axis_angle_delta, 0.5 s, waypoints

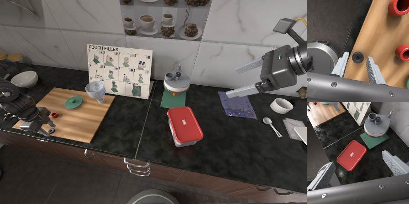R 428 -260 368, 41 49 -77, 83 -55 9, 110. L 457 527 35, 0 0 -100, 100 -4 0, 42. Base. Camera 128 -1 614, 66 -1 -75, -1 -100 0

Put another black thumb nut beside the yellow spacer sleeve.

right position: 0.0 0.0 0.0
left position: 0.0 0.0 -1.0; rotation: -0.91 -0.35 -0.23 0.3
base: 0.0 0.0 0.0
